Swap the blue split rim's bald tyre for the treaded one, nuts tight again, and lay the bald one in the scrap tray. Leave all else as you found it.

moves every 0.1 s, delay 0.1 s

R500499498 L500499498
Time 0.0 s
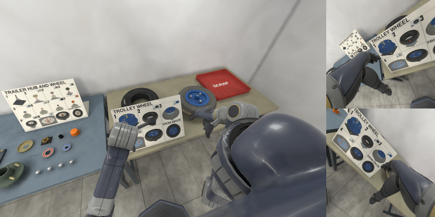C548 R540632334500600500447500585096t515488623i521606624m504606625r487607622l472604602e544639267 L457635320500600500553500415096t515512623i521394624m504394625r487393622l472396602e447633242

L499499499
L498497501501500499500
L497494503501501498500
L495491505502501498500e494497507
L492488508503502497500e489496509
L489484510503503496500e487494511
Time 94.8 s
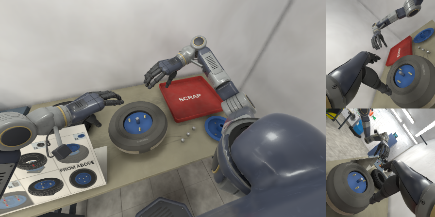C548 R492594364450586488434453441096t515488623i521606624m504606626r487607622l472604602e568592329 L447594324518586548434547441096t515512623i521394624m504394625r487393622l472396602e387606231

B489437579
R500500500 B489438577
B490440575
B491443572
B491447566
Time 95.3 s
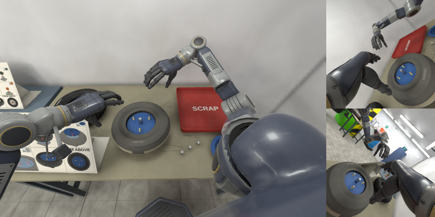C548 R492594364450586488435453441096t515488623i521606624m504606626r487607622l472604602e567592329 L447594324518586548434547441096t515512623i521394624m504394625r487393622l472396602e386606232

B491452559
B492459552
B493466543
B494474532
B496483522
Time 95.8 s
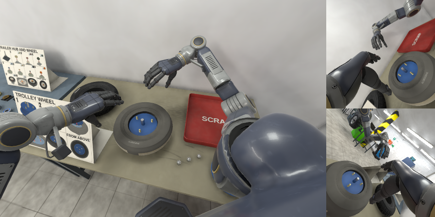C548 R492594364450586488435453441096t515488623i521606624m504606626r487607622l472604602e566592328 L447594324518586548434547441096t515512623i521394624m504394625r487393622l472396602e385606231

B498492511
hold
hold
hold
hold
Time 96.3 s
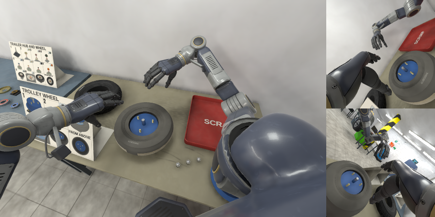C548 R492594364450586488434453441096t515488623i521606624m504606626r487607622l472604602e567592328 L447594324518586548434547441096t515512623i521394624m504394625r487393622l472396602e386606231

R502502499 L503502499
R506517501 L507516499
R509534502 L510532499501499500500
R507543501 L508541499
R502545499500499500500e498516492 L503545499e517525481
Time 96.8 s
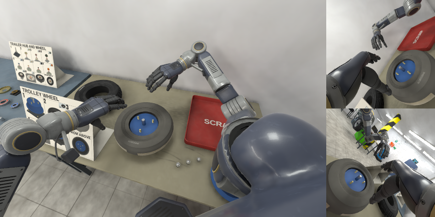C548 R494602364450586488435453441096t515488623i521606624m504606625r487607622l472604602e567596326 L450602324518586548435547441096t515512623i521394624m504394625r487393622l472396602e389611229

R500545498e498514493 L500546499e516522479
R500542499e496514493 L499543499
R500526499 L500526498
hold
hold
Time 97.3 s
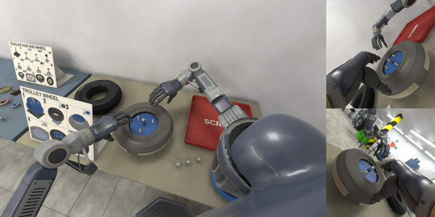C548 R495623365450585487435453440096t515488623i521606624m504606625r487607622l472604602e566604322 L451623324518586549435547441096t515512623i521394624m504394625r487393622l472396602e398622219

R500499498
hold
hold
R499511499 L500512499
R499524499 L499525499
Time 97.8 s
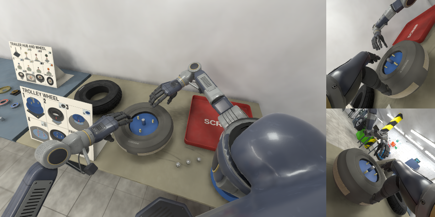C548 R495624365450585487435453440096t515488623i521606624m504606625r487607622l472604602e566604322 L451624324517586549435547441096t515512623i521394624m504394625r487393622l472396602e398622219

R499529498 L499530499
R499528498 L499529499
R499525498e496504499 L499525498
R499520499 L499520498
R500517499 L500518499
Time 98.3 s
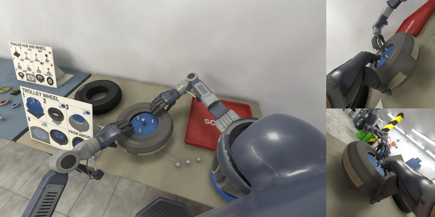C548 R494639364450585487435453440096t515488623i521606624m504606625r487607622l472604602e564608320 L450639324518586549435547441096t515512623i521394624m504394625r487393622l472396602e404627214

R500516498 L500517499
R500510499 L500510499
hold
hold
hold
hold
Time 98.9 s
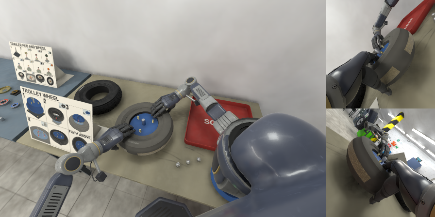C548 R494645365450585487435453440096t515488623i521606624m504606625r487607622l472604602e562610320 L450645325517586549435547441096t515512623i521394624m504394625r487393622l472396602e407629212

hold
L501499498
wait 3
Rt500505501i500491501m500495499r500495500l500497502 Lt500496501i500505501m500505500r500505500l500503502
Rm500495499
Rt500505501i500496501m500495500r500495500l500497502 Li500502501m500505500r500505500l500503502
Rt500507501i500500501m500494501r500501500l500496502 Lt500493500m500505500r500505500l500504502
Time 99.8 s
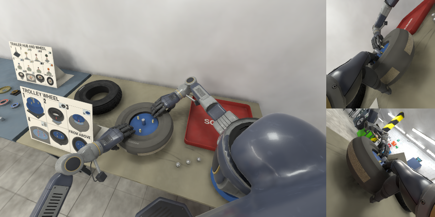C548 R494645364450585487435453440095t515492624i521601625m504602625r487604622l472602603e562610320 L450645324518586549435547441096t515509624i521397625m504397625r488397622l472398603e408629212

Rm500494501r500501500 Lt500494500m500505500r500500501
Rt500505500m500499500l500497502 Lt500494500m500505500r500499500l500503502
Rt499500500i500497501l500497501 Lt500499500i500502501m500501500r500501500l500502501
Rt500523501i499484503m500493500r500496501 Lt500475501i500514503m500507500r500502500
Rt502548496i499471503m500484500r500493501 Lt502451495i499528504m500514500r500507501
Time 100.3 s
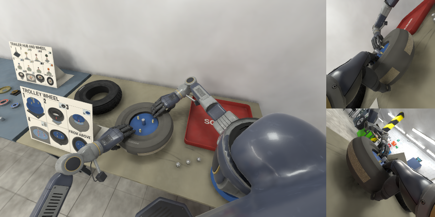C548 R494645365450585487435453440090t515497624i521603625m504600625r487604621l472597606e562610320 L450645324518586549435547441089t515503624i521396625m504401625r487397622l472403606e407629212

Rt505566485i499461501m500479499r501490502 Lt505433484i499539503m500520499r500510502
R500493499m500479499 L499494499t505434483i499538503
R500482499t505564484i500463500r500491501l499503499 L499483499i500537502l501500500e490493506
R501470499t505565483 L500472499t504434482i500537502r501507501e486491508
R501463498500501501500 L499466497i500536502r501505500
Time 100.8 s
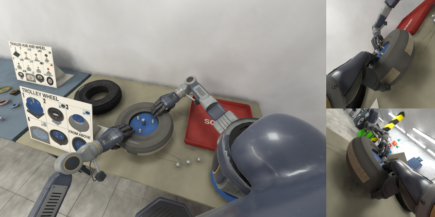C548 R494644364451586487435453440084t515499625i520599626m504598626r488601622l473592608e563609319 L451644324518586548434547441085t516502625i520399625m505403626r487401622l472404607e406628213

R502452498 L499459496
R502444498e507482509 L500451496
R501440499r500492501e507478511 L499442496
R501439499e504478512 L498441497t503432482i500536502r500506500l499500500
R500439500e501476514 L497442499
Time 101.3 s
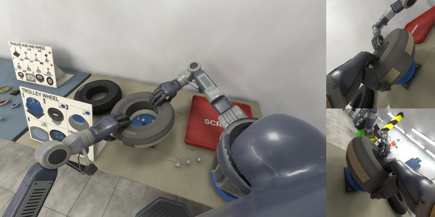C548 R494621364451586488434454440084t516499625i521598626m505598626r487600622l472595607e567603322 L451620324518586548435547441085t517502625i521399626m505404626r488403622l473404607e397621220

R499440503e498473516 L496443501
R493448513e489468521 L490452511
R483463527e474465526 L481467526t502433482i500536502r501506500
R482478528e471471522 L479481527
R489488515e483484511 L487490514
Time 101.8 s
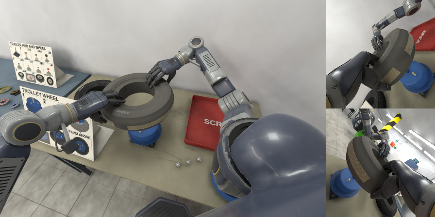C548 R490596371451586487434454440084t517499625i521599626m505598626r487600622l472595607e562588332 L447596331518586548435547441085t517502625i521399626m505404626r487404622l472406607e387605235

Re495494504
R503491495
Rt502565483m499480498r501492501
B500500498
B501500492
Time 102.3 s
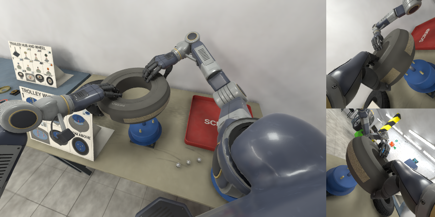C548 R488594374450586488435454440084t516499625i521598626m505598626r487600622l472595607e559585334 L445594334518586549435547441085t516502625i521399626m505404626r488405621l472406607e387603237

L497498499 B502500483
B503499474
B503499466
B504499457
B505499449
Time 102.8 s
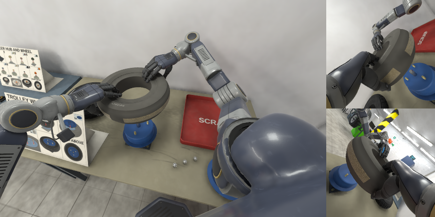C548 R488594374451586488434454441084t515499625i521598626m505598626r487600622l472595607e561585333 L444594335518585549435548441085t516502625i521399626m505404626r488405621l472406607e388603238

R502494498 B505498443
L499497497t501432482i500535502 B506498437
B507498432
B507498427
B507498423
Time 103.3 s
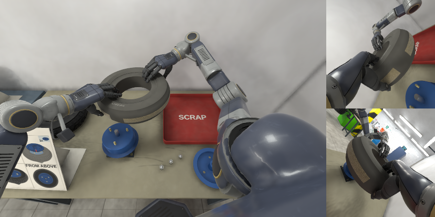C548 R488594374450586488434454441084t515499625i521598626m505598626r487600622l472595607e559585334 L444594335518585549435548441085t516502625i521399626m505404626r488404621l472406607e387603236

Lt502433482i500535502r501507501 B507498421
B508497420
B508497419
B508498419
B507498420
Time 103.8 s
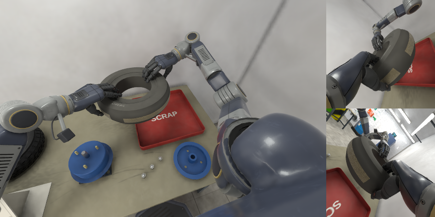C548 R488594374450586488434454441084t515499625i521598626m505598626r487600622l472595607e559585334 L444594334518585549435548441085t515502625i521399626m505404626r488404621l472406607e387603236

B507498423
B507498427
B507498431
B506498436
B505498442
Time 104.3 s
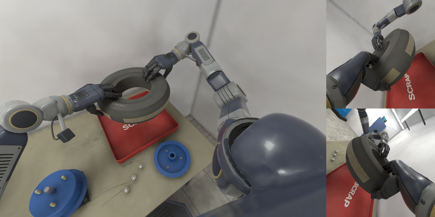C548 R488594374450586488434454441084t515499625i521598626m505598626r487600622l472595607e559585334 L444594334518585549435548441085t515502625i521399626m505404626r488404621l472406607e387603236

B505498449
B504499457
Rt504566483i500466500m498480498 B503500465
B503500473
Lt503432482i500534502m498518498r500507501 B502499482
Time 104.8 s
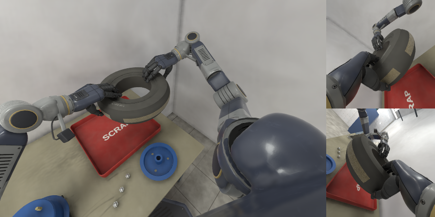C548 R488594374450586488434453441084t515499625i521598626m505598626r487600622l472595607e560585333 L444594334518585549435547441085t516502625i521399626m505404626r488404621l472406607e387603237

B501499491
hold
hold
hold
R481495491500503500500 L476496495500503500500
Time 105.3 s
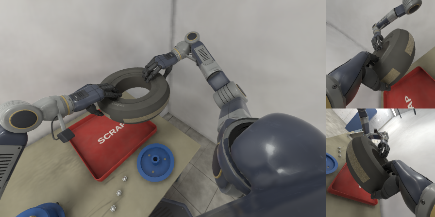C548 R488594374450586488434454441084t516499625i521598626m504598626r487600622l472595607e559585333 L444594334518585549435547441085t516502625i521399626m504404626r487405622l472406607e387603236

R461495485500505500500 L452496494500505500500
R451495482500506500500e487510500 L440496493501506500500
R451495482500507501500e487507502 L440496493501507500500
R453495483500507501500e486505502 L443496494500506501500
R456497484500506501500e484505502 L447497494500506501500
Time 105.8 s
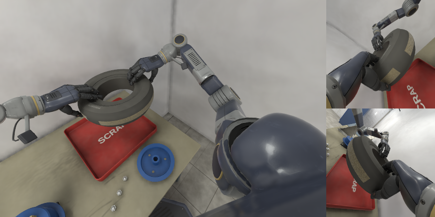C548 R469594369450586493429454446084t516499625i521598626m504598626r487600622l472595607e555589334 L422594333523585547430548447085t516502625i521400626m504404626r487405622l472406607e386603232

R460507484500506501500e484509500 L452507494501505501500
R466519486500505501500e486514497 L459520495500504501500
R480533491500503501500e490520493 L475534496500503501500
R493543496e495523490 L491544498
R501548498e497522489 L501548498
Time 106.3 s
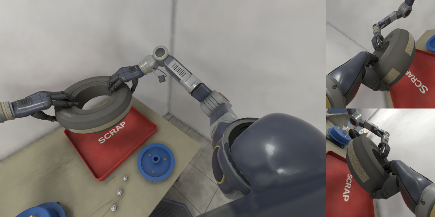C548 R449604363450586497424455453084t516499625i521598625m504598626r487600622l472595607e549596333 L399604332527585545425548454085t515502625i521400626m504404626r487405622l472406607e385601231

R504548499e496521489 L503548498
R503547498e494519489 L503547498
R502547498t502566483r502491501e492517490 L501548497
R501547497e491515491 L500548497
R502545497e489513492 L501546497
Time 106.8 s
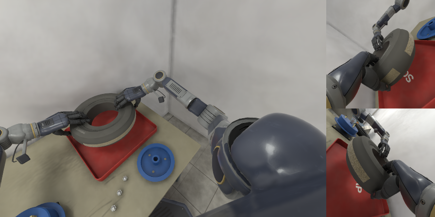C548 R449633363449586498424454453084t516499625i521598626m504598626r487599622l472595607e547608326 L398633332527585545425548454085t515502625i521400626m504404626r487405622l472406607e391612229

R502532498e490508495 L501533498
R502519498e492504498 L502520498t502432482i501533502m499517498r501507501
R502512497e493502500 L501513498
R502510497e493502500 L501511497
R502504498e495500501 L501505498
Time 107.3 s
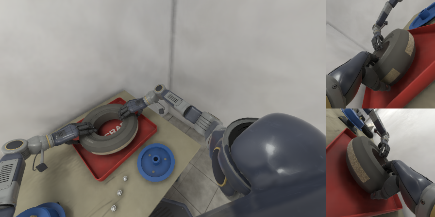C548 R449652363449586498424454453084t516499625i521598626m504598626r488599622l472595607e544613322 L399652332527585545425548454085t515502625i521400626m504404626r488405622l472406607e396616230

Re497498503 L501499498
R502496498499500500500
hold
hold
Re501492507
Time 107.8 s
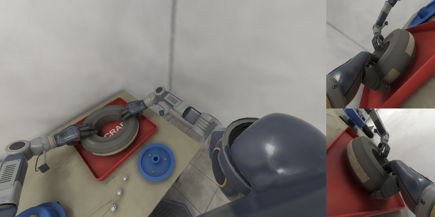C548 R449654363449586497425454454084t516499625i521598626m504598626r488599621l472595607e543614322 L399654332527585545425548454085t515502625i521400626m505404626r488405622l472406607e396616231

Re505486511
R501495499e506483513
Re505482513
Re504481513
Re503481513
